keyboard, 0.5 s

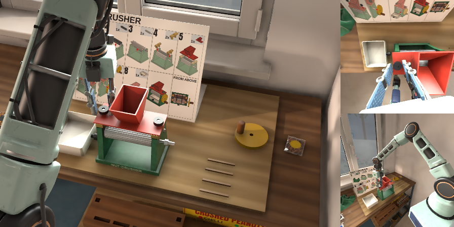R -181 769 816, 0 100 -1, 100 0 -2, 34. Base. Camera 948, 0 70 72, 100 0 0

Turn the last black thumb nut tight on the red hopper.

> x12
